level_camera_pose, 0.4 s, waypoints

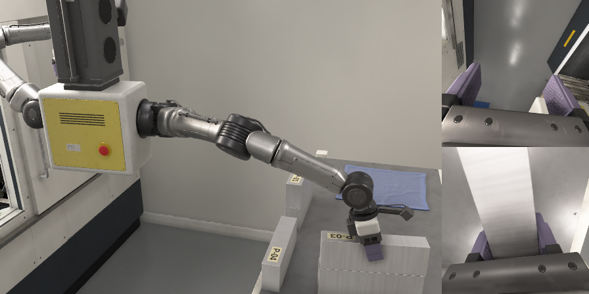R 371 687 995, 28 96 -7, -17 -2 -99, 50. L -641 393 1880, 0 100 0, 97 0 -24, 94. Camera 2082, -1 37 93, 100 3 0
R593672499528596493483498401050 L340598720500600500597500476094

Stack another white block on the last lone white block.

R593671498529595495483500401072 L340599720500600500597500476094
